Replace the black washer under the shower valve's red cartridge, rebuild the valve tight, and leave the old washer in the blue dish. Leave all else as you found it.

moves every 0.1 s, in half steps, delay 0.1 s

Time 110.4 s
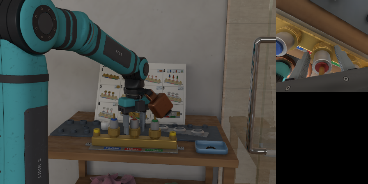C511 R497592535500600499577501564057

R499498498503368501500
R499498498503370501500
R499498498500370500500
R499498498500370500500
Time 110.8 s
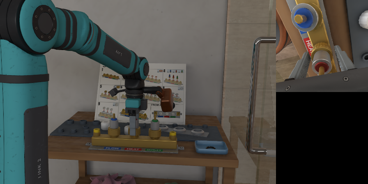C511 R497592535500600500506500600057

R498496497500368500500
R498496497503370501500
R498496497503370501500
R499498498501370502500
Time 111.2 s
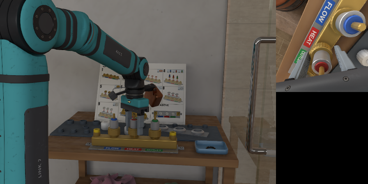C511 R497592535500600499431501573057

R499498498500370500500
R500498500500370500500
R499496498500370500500
R499498498501368502500
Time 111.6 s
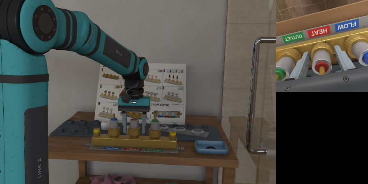C511 R497592535500600500400500500057

R499498498501368502500
R499498498501370502500
R499496498500370500500
R499498498500370500500
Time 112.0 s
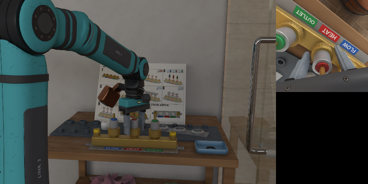C511 R497592535500600500432500427057

R499498498500370500500
R499498498500370500500
R499498498500370500500
R499496498500398500500
